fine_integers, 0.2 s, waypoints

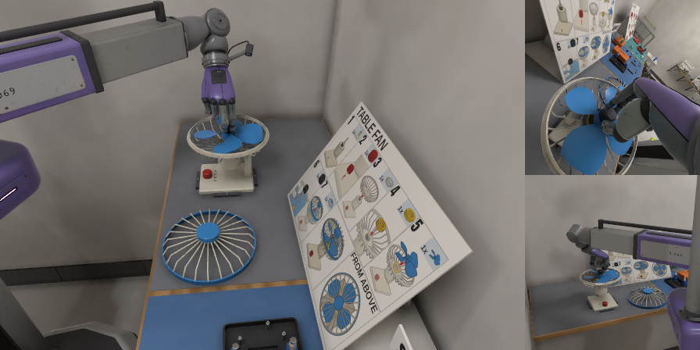R 437 484 174, 0 0 -100, 43 -90 0, 19, tips 15 30 122, 24 65 123, 6 64 122, -8 28 65, -16 31 56. Camera 718 -220 596, -21 77 -61, 96 27 1
43674,48385,17395,30618,6958,19,1939,1460,3000,12172,2404,6489,12308,596,6389,12218,-780,2840,6473,-1640,3058,5606

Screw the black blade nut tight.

43665,48348,17501,29803,9857,11,2030,1460,2900,12172,2404,6589,12308,594,6468,12203,-880,2840,6473,-1640,3058,5506
